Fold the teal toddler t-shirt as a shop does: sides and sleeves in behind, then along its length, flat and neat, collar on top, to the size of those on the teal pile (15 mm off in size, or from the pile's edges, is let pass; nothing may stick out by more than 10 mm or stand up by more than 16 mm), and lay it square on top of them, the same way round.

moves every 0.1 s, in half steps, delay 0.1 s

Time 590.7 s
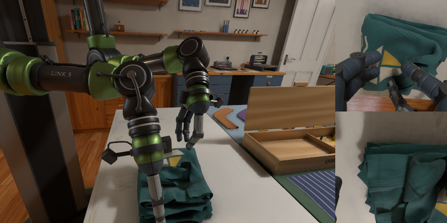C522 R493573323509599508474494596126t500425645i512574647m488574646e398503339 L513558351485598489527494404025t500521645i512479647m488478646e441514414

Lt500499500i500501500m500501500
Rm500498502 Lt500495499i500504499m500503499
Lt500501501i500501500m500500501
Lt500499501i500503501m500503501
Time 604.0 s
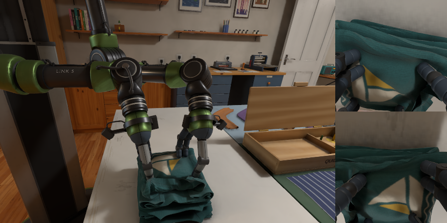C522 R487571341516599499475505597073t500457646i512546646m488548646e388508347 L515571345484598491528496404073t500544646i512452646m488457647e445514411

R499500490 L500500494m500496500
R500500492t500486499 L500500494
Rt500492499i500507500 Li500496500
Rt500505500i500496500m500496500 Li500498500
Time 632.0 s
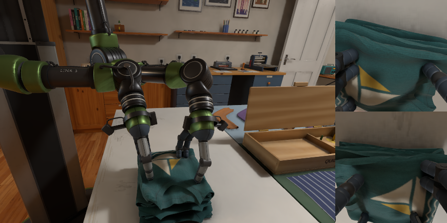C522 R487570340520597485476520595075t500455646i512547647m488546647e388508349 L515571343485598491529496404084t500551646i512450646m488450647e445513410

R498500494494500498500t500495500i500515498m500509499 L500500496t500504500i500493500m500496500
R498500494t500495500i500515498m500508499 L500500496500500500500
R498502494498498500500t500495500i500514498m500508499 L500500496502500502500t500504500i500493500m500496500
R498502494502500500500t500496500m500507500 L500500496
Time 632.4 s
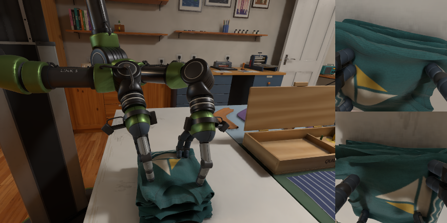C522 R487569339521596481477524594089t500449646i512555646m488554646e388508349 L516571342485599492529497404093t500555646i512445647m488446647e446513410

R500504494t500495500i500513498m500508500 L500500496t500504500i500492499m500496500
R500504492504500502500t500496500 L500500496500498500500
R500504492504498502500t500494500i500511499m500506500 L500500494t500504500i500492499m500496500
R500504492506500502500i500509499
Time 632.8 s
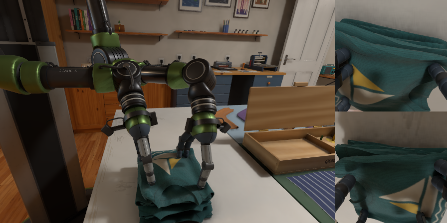C522 R488569338520596483476522595102t500443646i512563645m488561646e388508348 L516571341484598493529498404101t500559646i512439646m488442647e447513409

R500504494508500502500t500495500i500508499m500506499 L500500496502500500500t500504500i500493499m500496500
R500506492510500501500i500506499m500504499 L500500496i500495499
R500508492512500501500t500495500i500506499m500506499 L500500494t500504500i500494499m500496500
R500508492514500503500m500504500 Lt500504500
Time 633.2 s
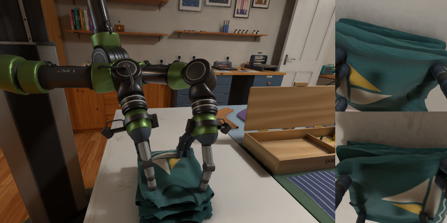C522 R488570336519597488476516596113t500438646i512569645m488566646e388508347 L516571340484599494529499404110t500563646i512434646m488438647e448513408

R500508492514500503500i500502500 L500500496i500497500
Ri500500501m500501500 Lt500502499i500499500
Rt500503501i500495502m500497501 L498498498t500498500i500504501m500501500
Rt500507501i500491503m500492502 Lt500493501i500508502m500504501
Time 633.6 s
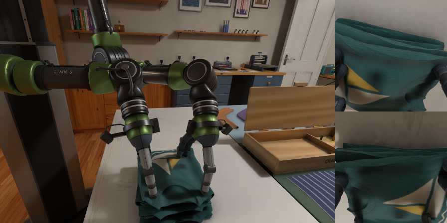C522 R488571335517598496475508597120t500434646i512572645m488569646e389508345 L517572339484599494529499404117t500567646i512431646m488435647e448513408

Rt500511502i500487503m500489503 Lt500490502i500510502m500507501
Rt500510501i500488503m500489502
Rm500493501 Lt500497500i500505501m500503500
Rt500501500i500494501m500497500
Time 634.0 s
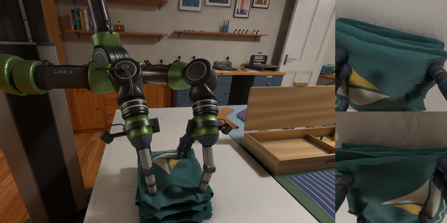C522 R488571335517598497475508597103t500444647i512565647m488561648e389507345 L516571339484599494529499404103t500558647i512437647m488440648e448513408

Rt500498499i500495500 Lt500502499i500502500m500499499
Rt500497499i500496500m500500499
Rt500497499i500497500m500500499
hold
Rt500498499 Lt500501500
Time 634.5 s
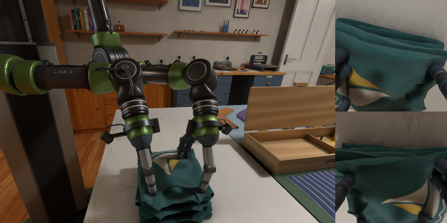C522 R488571335517599497475507597102t500442646i512564647m488560647e389507345 L517571339484599494529499404104t500560646i512437647m488440647e448513408

hold
hold
hold
Ri500497500
Lm500499500
hold
Lt500501500
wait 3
Li500501500
hold
hold
R498502498 L498504500i500502500
R498506498 L496506498
R500508498 L496508498
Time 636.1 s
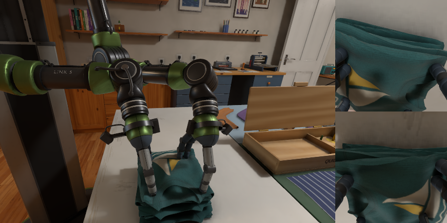C522 R488571335517598496475508597104t500441646i512564646m488560647e389507345 L517572339484599494529499404106t500561646i512437646m488439647e448513408

R500508498
R498508498 L496508500
R498508498 L496508500
R498510498 L496510500
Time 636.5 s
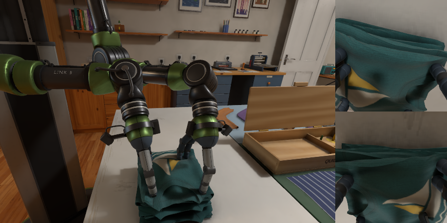C522 R488572335517599497475507597105t500441646i512565645m488561646e389507345 L516572339484599494529499404106t500561646i512436646m488439647e449512407

hold
R498506498t500499500i500496501m500499500 L496506500t500501499i500502501m500499500
R498500498t500498500 L498500498t500502500
R498496496t500491500i500502501m500506500 L500496496t500507500i500497502m500494500
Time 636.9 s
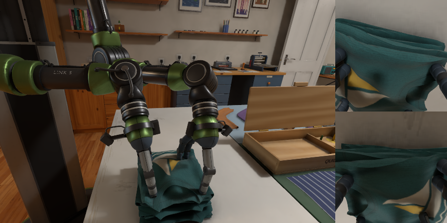C522 R489572335517599498475506597105t500441646i512565645m488562646e390507345 L516572339484599495529500404107t500561646i512435645m488439647e449512407

R498496496t500490500i500503502 L500494496t500508500i500497501m500493500
R498496496m500506501 Lt500507499i500497501
Ri500501501m500505500
L496502500t500501500
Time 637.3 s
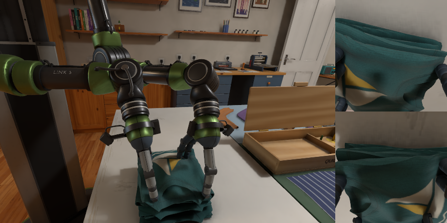C522 R489571334517599497475507597120t500431646i512569647m488568647e389507345 L517572338484599494529499404120t500569646i512432647m488432647e449512407

L496506500i500499500
R498504502 L496508500t500499500
R498506500 L496508500
R498506500m500501500
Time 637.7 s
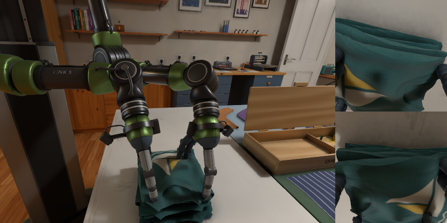C522 R489571334517598496475508597121t500431646i512569647m488569647e389507345 L517572338484599494529499404121t500569645i512432647m488431647e449512407

R498506500i500499500
hold
hold
R498494502m500500499 L496496502
R498484502 L496484502
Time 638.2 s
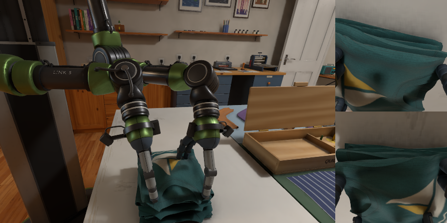C522 R489572334517599497475507597121t500431646i512569646m488569647e390507345 L517572338484599495529500404121t500569645i512431647m488431647e449512407

R498474502i500498501 L496474502
R498466502 L496466502i500501500
R496464502i500499500m500499500 L496464502i500501500
R496466500i500501500 L496466500
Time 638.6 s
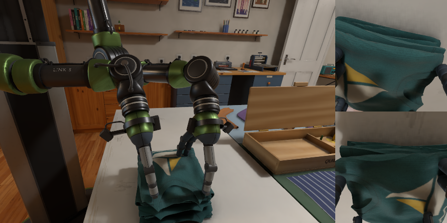C522 R489568334517598496475508597121t500431646i512568647m488569646e389508345 L517569338484599494529499404121t500569645i512431647m488431647e449513407

R498468500i500501500 L498468500
R498468500 L498468500
R498466500 L498466500
R498468500 L498468500
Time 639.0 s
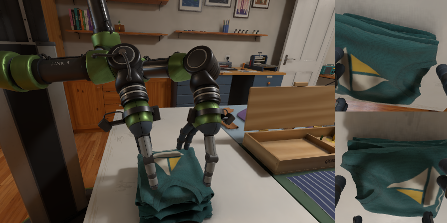C522 R489562334517598496475508597121t500431646i512568647m488568646e389508345 L516563339484599494529499404120t500569645i512432647m488431647e449512407

R498476500 L498476500
hold
hold
hold
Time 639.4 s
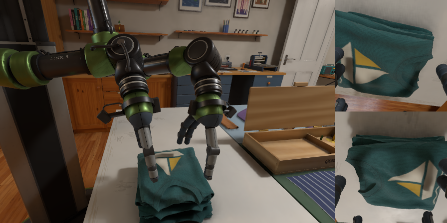C522 R489558334517598496475508597121t500431646i512568647m488568646e389508345 L517559339484599494529499404120t500569645i512432647m488431647e449512407

R496500502498500500500t500503500i500497500m500497501 L496498500t500497500i500503500m500503500
Rt500503501i500498500m500496501 L496496502498500498500t500496501i500502500m500502500
R496498504496500498500t500503500i500498500m500496500 L496496504494500498500t500497500i500502500m500502500
R496496504494500498500t500504500i500496500m500495500 L496496506494500498500t500495500i500504500m500504500
R496496504492500498500m500496500 L496498504492502498500
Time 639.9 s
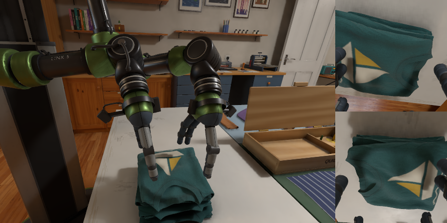C522 R489558334517598495475509597115t500433646i512566647m488564647e389508345 L517559339485599493529497404115t500566646i512435647m488434647e448513408

R496498504492500498500t500504500i500496500m500495500 L496496504492502496500t500495500i500504500m500504500
R496500504494500498500t500504500i500496500m500495500 L496496502492502496500t500495500i500504500m500504500
R496498502494500498500t500504500m500495500 L496496502492502496500t500495500i500504500m500504500
R496498502492500498500t500504500i500496500m500495500 L496498502492502498500t500495500i500504500m500504500
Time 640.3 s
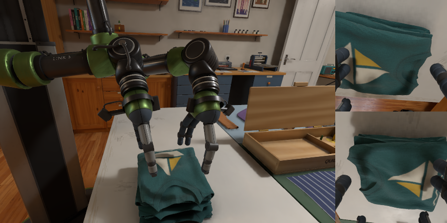C522 R488558335518598490476514596104t500438646i512561647m488559647e388508346 L516558339486598488528492404104t500560646i512440647m488439647e446513409

R496498502492500498500t500504500i500493500m500495500 L496498504490502499500t500495500i500504500m500507500
R496498502490500499500t500504500i500496500m500495500 L498496504490502497500t500495500i500504500m500504500
R496498502490500499500t500507500i500493500m500495500 L498496502490502497500t500495500i500504500m500507500
R496500502490500499500t500504500i500496500m500495500 L498498502490502497500t500495500i500504500m500504500
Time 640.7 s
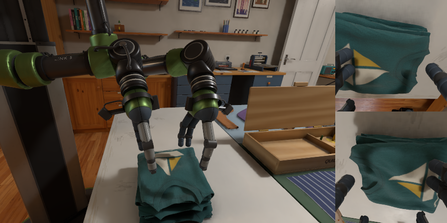C522 R488558335519597486476519595094t500443646i512555647m488553647e388508347 L516558340487598483527487405092t500554646i512444647m488445647e445514411

R496500502490500497500t500507500i500493500m500495500 L496498502490502497500t500495500i500508500m500504500
R496500500490500497500t500504500i500496500m500495500 L496498502490502497500t500495500i500504500m500504500
R496498500490500497500t500504500i500496500m500495500 L496498502488502497500t500495500i500504500m500504500
R496500502490500499500t500504500i500496500m500495500 L498498502488502497500t500495500i500505500m500504500
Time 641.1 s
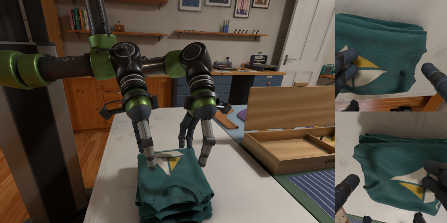C522 R488558336520596480476525594081t500450646i512549647m488547647e387508348 L516558340489597477525480405081t500548646i512451647m488450647e443514412

R496500502490500499500t500504500i500496500m500495500 L498500502488502497500t500495500i500509500m500508500
R496500502488500499500t500504500i500496500m500495500 L498500502488502495500t500495500i500505500m500504500
R496500500488500497500t500504500i500496500m500495500 L496500502488502495500t500495500i500505500m500508500
R496500500488500497500t500504500i500495500m500495500 L498500502488502497500t500495500i500505500m500505500
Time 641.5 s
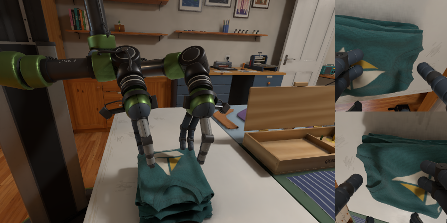C522 R488558336521594474476531592072t500454646i512545647m488542647e387508349 L516558340490595470524473407068t500542646i512457647m488456647e441514414

R496502500490500497500t500508500i500492500m500495500 L498500502488504497500t500495500m500505500
R496502500490500499500t500505500i500495500m500495500 L498500502488504497500t500495500i500505500m500505500
R498502500488500499500t500505500i500495500m500495500 L498500500488504497500t500495500i500505500m500505500
R498502500488502499500t500505500i500495500m500495500 L498502500488502497500t500495500i500505500m500505500
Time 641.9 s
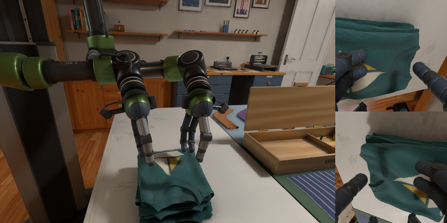C522 R488558336523592467477538590059t500461646i512538647m488536647e387508350 L516558340492593463521465409057t500537646i512462647m488462647e439514415

R498502502488502497500t500505500i500495500m500495500 L498502502488502497500t500495500i500505500m500505500
R496502502490500497500t500505500i500495500m500495500 L498502502488502495500t500495500i500505500m500505500
R496502500490500497500t500506500i500494500m500495500 L498502502488502495500t500495500i500505500m500506500
R496504500490500499500t500506500i500494500m500495500 L498502502488502497500t500495500i500506500m500506500
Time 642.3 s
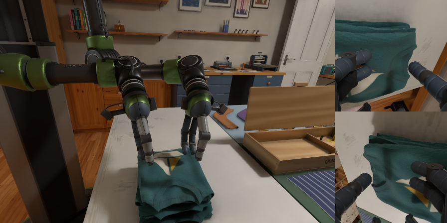C522 R488559336524589460478545587049t500466646i512533647m488531647e388508351 L517559340493590456519458411046t500531646i512468647m488468647e438515416

R496504500490500499500t500506500i500494500m500495500 L498504502488502497500t500495500i500506500m500506500
R498504502490500499500t500506500i500494500m500495500 L498504502488502497500t500496500i500506500m500506500
R498504500490500497500t500506500i500494500m500495500 L498504502490502497500t500495500i500506500m500506500
R498504500490500499500t500506500i500494500m500495500 L498504502490502497500t500496500i500506500m500506500
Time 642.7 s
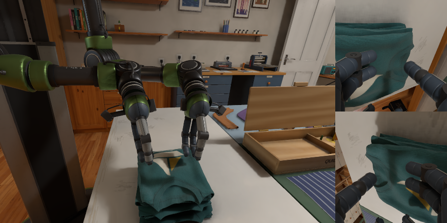C522 R488560335525586455478550584035t500473646i512526647m488525647e388507352 L517560340495586450517451414033t500525646i512474647m488474647e437515417

R496504500492500498500t500503499i500498499m500498500 L498502502490502497500t500497499i500502499m500503499
R496504502492500498500t500507498i500494499m500495499 L498504502490502497500t500493498i500506498m500506498
R496504502492500498500t500506500i500494500m500495500 L498504502492502496500t500495500i500505500m500505500
R496504502492500498500t500504500i500496500 L498504502492502498500
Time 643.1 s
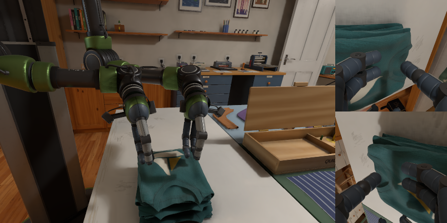C522 R488561335526583450479555581024t500479645i512521646m488521646e388507353 L517560341496583445515446417023t500520645i512480646m488480646e436515417

R496504502492500498500t500503500i500496500m500496500 L498504502492502498500t500498501i500503501m500503501
R496506502494500498500t500504500i500495500m500495500 L500504502492502498500t500496500i500505500m500505500
R496506502494500498500t500504500m500495500 L498504502494502496500t500495500i500505500m500505500
R496504502494500498500t500504500i500495500m500495500 L498504504494502496500t500495500i500505500m500505500
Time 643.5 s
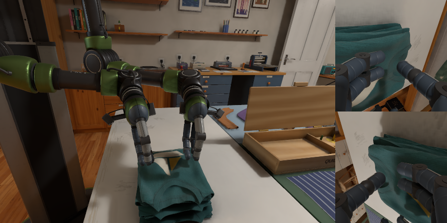C522 R487562336526580447479559578013t500485645i512515647m488515646e389507354 L517561341496580441513442420013t500515645i512485647m488485647e436515417

R496506502t500504500i500495500m500495500 L496506504t500496500i500505500m500505500
R498510502498500498500t500504500i500495500m500495500 L498512502496500500500t500495500i500505500m500505500
R498516500t500504500i500495500m500495500 L498516500498500500500t500495500i500505500m500505500
R498522500t500504500i500495500m500495500 L498522500t500495500i500505500m500505500
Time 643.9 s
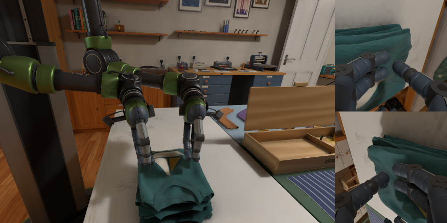C522 R487563336527579444480561577003t500490645i512509647m488509647e390506354 L517563342497579438512439422002t500510645i512490647m488491647e436515417

R498524500i500498500m500498500 L498524500t500497499i500503499m500503499
R496524500t500504499i500497499m500497499 L496526500t500493497i500506497m500507497
R496524500t500508496i500493497m500493497 L498524500t500489494i500510495m500510495
R496520500t500512494i500489495m500489495 L496520500t500488494i500510496m500511496
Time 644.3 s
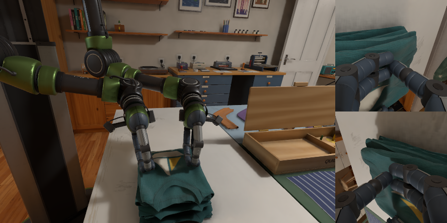C522 R487567336527578444480561577000t500494645i512506647m488505647e391506355 L517567341497578438512439422000t500505645i512495646m488495646e437515417

R498516500t500511494 L498516500
R498510500 L498510500m500509496
L498506500
hold
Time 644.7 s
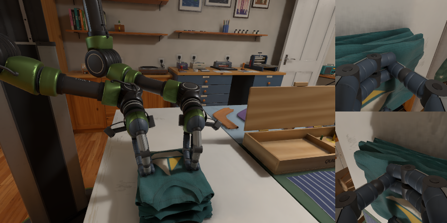C522 R487570336527578444480561577000t500497643i512503645m488503645e393505355 L517570341497578438512439422000t500503644i512497645m488498646e438515417

hold
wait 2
R498502500 L496502500
R498508500 L496504500
R498512500 L496506500
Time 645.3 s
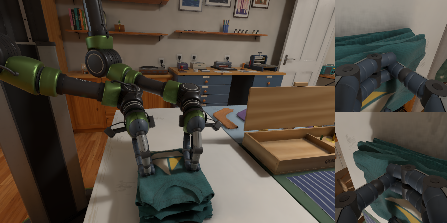C522 R487571336527579444480561577000t500497643i512503645m488503645e393505355 L517571342497578438512439422000t500503644i512497645m488498646e438515417

R498514500 L498506500
R498516500 L498506500
R500516500 L498506500
R500514498 L496506500
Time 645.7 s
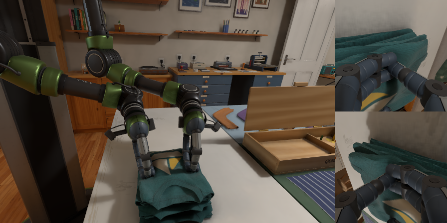C522 R487573336527578444480561577000t500496643i512501645m488502645e394504356 L517572342497578438512439422000t500503644i512498645m488498646e438515417

L498508498
L498508498
L498510498
R498512496
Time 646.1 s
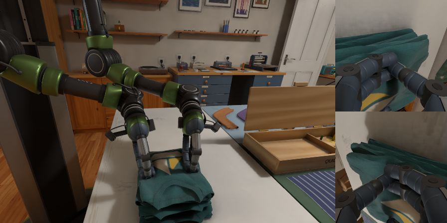C522 R488573337527579444480561577000t500495644i512500644m488500644e395503356 L517572342497578438511439422000t500503644i512499645m488498645e439514417

hold
L496510498i500506497
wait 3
R500500496 L498500498
R500490496 L498490498
R500478496 L498478498
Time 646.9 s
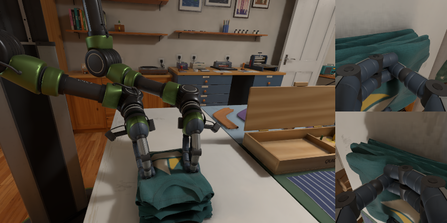C522 R487573337527579445480561577000t500495644i512500644m488500644e395504356 L517572342497579438511439422000t500504644i512500645m488499645e439515417

R498468498 L496470498
R498462500 L496464500
R494462500 L496464500
R498466494 L498468494
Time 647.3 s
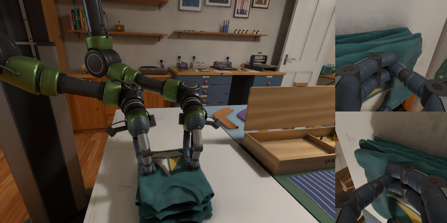C522 R488569336527579445480561577000t500496643i512501645m488502645e392505355 L517568341497579438512439422000t500503644i512498645m488498645e437515417

R499474486 L499474486
R502482472 L502482472
R504488460 L506488462
R505492452t500504499i500498499m500497499 L507494453t500492496i500505497m500506497
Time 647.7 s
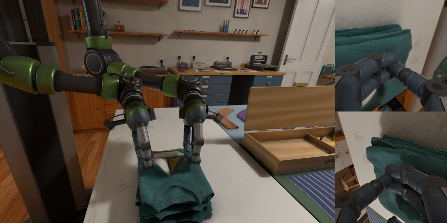C522 R488564334527579444480561577000t500496643i512502645m488502645e390506354 L517564340497578438512439422000t500503644i512498645m488498645e437515417

R505496448t500499501i500501501m500501501 L507496449t500498500i500501500m500501500
R505500448i500502501m500502501 L507500449t500501500i500499500m500499500
R505504452i500501500m500501500 L505504452i500499500
R504510462 L504510462
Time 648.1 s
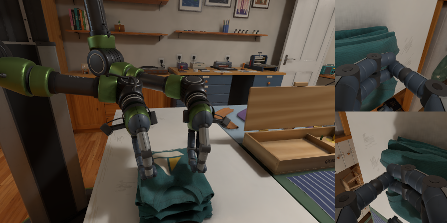C522 R490563325527579444480561577000t500495644i512503646m488503646e390507351 L519563331496579438512439422000t500504645i512497646m488497646e441514415

R500516474i500499500 L500516474t500499500
R499520486i500499500m500499500 L499522488
R498522494t500501500 L498524494i500501500m500501500
R498522498 L498526500
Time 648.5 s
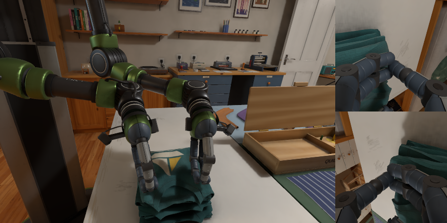C522 R490566320527579444480561577000t500495644i512504646m488504646e391506349 L520566326497579438512439422000t500505644i512496646m488496646e445514412

R498520500i500499499m500498499 L498524500
R498516500t500503499i500497499m500497499 L498520500t500494497i500505498m500505498
R496512500t500508496i500493497m500493497 L498514500t500489495i500509496m500509496
Rt500512494i500490495m500490495 Lt500488494i500509496m500510495
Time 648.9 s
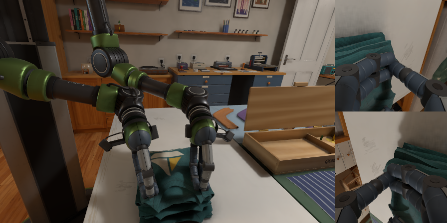C522 R491570320527578444480561577000t500495644i512503646m488503646e393506349 L520570325497578438512439422000t500504644i512497646m488496646e446513412

hold
Ri500491496 L496500500
hold
hold
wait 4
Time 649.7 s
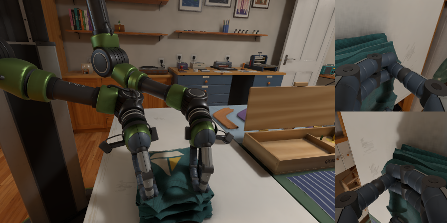C522 R490571320527579444480561577000t500497644i512502646m488502646e393506349 L520572325497578438512439422000t500502644i512498645m488498646e446513412

hold
R498502500 L498500500
R498508500 L498504500
R500512500 L498508500
R500514500
R500516500 L496506498
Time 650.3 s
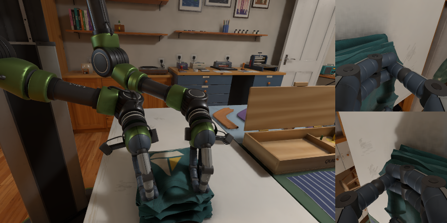C522 R490572320527578444480561577000t500497644i512502646m488502646e393505349 L520572326497578438512439422000t500503644i512499645m488498646e446513411

R500516500 L496506498
R498514500 L496508498
R498512498500500500500
L498510498
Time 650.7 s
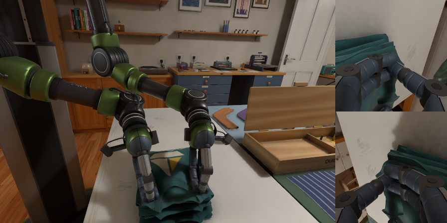C522 R491573320527578444480561577000t500497644i512499645m488501645e395504350 L520573326497578438511439422000t500503644i512499645m488498645e446513411

L496510498
L496510498
R500512498 Lm500508496
L496510498
Ri500495497
hold
